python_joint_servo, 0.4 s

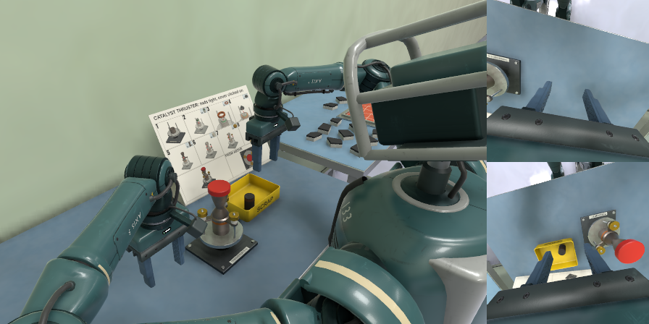R joints 118 37 -97 103 -66 94 -114, 419 -132 228, 1 0 -100, -1 100 0, 60. L joints 116 57 -102 118 -73 92 -120, 385 231 167, 0 0 -100, 0 100 0, 60. Torso joints 357. Base. Camera -29 497 672, 55 -67 -50, -77 -64 0
right.servo_j([2.064, 0.640, -1.692, 1.805, -1.154, 1.647, -1.989])
right.gripper.move(0.060)
left.servo_j([2.018, 1.003, -1.782, 2.063, -1.283, 1.610, -2.101])
left.gripper.move(0.060)
torso.move(0.357)
base.move(0.000, 0.000, 0.000)

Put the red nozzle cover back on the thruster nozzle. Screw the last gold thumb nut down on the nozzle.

right.servo_j([2.108, 0.937, -1.709, 1.965, -1.168, 1.726, -2.101])
left.servo_j([2.018, 1.003, -1.781, 2.062, -1.282, 1.611, -2.102])
